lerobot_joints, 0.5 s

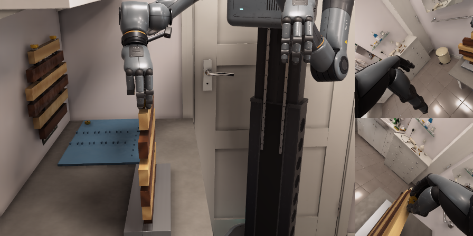R joints 51 32 -43 80 54 -62 4, 698 -76 353, 1 -1 -100, 77 64 0, 22, tips 17 27 124, 25 66 125, 6 65 125, -13 40 67. L joints 20 8 -12 128 -10 -115 30, 509 215 464, 0 0 -100, -94 -33 0, 96, tips 17 13 122, 29 -106 123, 6 -107 125, -18 -107 121. Torso joints 897. Camera 1424 490 627, -79 -51 -33, -54 84 -2
{"right_j1.pos": 50.9, "right_j2.pos": 32.3, "right_j3.pos": -42.8, "right_j4.pos": 79.9, "right_j5.pos": 54.2, "right_j6.pos": -61.7, "right_j7.pos": 3.6, "right_grip.pos": 22, "right_thumb_x.pos": 17.2, "right_thumb_y.pos": 27.3, "right_thumb_z.pos": 124.1, "right_index_x.pos": 25.2, "right_index_y.pos": 65.6, "right_index_z.pos": 125.1, "right_middle_x.pos": 5.6, "right_middle_y.pos": 65.1, "right_middle_z.pos": 125.1, "right_ring_x.pos": -13.1, "right_ring_y.pos": 40.5, "right_ring_z.pos": 66.6, "left_j1.pos": 20.4, "left_j2.pos": 7.9, "left_j3.pos": -11.9, "left_j4.pos": 128.1, "left_j5.pos": -10.3, "left_j6.pos": -115.0, "left_j7.pos": 30.4, "left_grip.pos": 100, "left_thumb_x.pos": 16.9, "left_thumb_y.pos": 12.7, "left_thumb_z.pos": 122.0, "left_index_x.pos": 29.1, "left_index_y.pos": -106.0, "left_index_z.pos": 123.5, "left_middle_x.pos": 5.6, "left_middle_y.pos": -106.9, "left_middle_z.pos": 124.6, "left_ring_x.pos": -18.0, "left_ring_y.pos": -107.0, "left_ring_z.pos": 121.0, "t1.pos": 897.0}

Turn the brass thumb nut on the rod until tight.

{"right_j1.pos": 50.1, "right_j2.pos": 32.1, "right_j3.pos": -42.8, "right_j4.pos": 81.1, "right_j5.pos": 50.5, "right_j6.pos": -61.8, "right_j7.pos": 9.4, "right_grip.pos": 4, "right_thumb_x.pos": 17.2, "right_thumb_y.pos": 39.7, "right_thumb_z.pos": 120.9, "right_index_x.pos": 24.8, "right_index_y.pos": 57.5, "right_index_z.pos": 123.1, "right_middle_x.pos": 5.6, "right_middle_y.pos": 58.1, "right_middle_z.pos": 122.6, "right_ring_x.pos": -13.1, "right_ring_y.pos": 40.5, "right_ring_z.pos": 63.6, "left_j1.pos": 20.3, "left_j2.pos": 7.9, "left_j3.pos": -11.9, "left_j4.pos": 128.2, "left_j5.pos": -10.3, "left_j6.pos": -115.1, "left_j7.pos": 30.4, "left_grip.pos": 100, "left_thumb_x.pos": 16.9, "left_thumb_y.pos": 12.7, "left_thumb_z.pos": 122.0, "left_index_x.pos": 29.1, "left_index_y.pos": -106.0, "left_index_z.pos": 123.5, "left_middle_x.pos": 5.6, "left_middle_y.pos": -106.9, "left_middle_z.pos": 124.6, "left_ring_x.pos": -18.0, "left_ring_y.pos": -107.0, "left_ring_z.pos": 121.0, "t1.pos": 897.0}
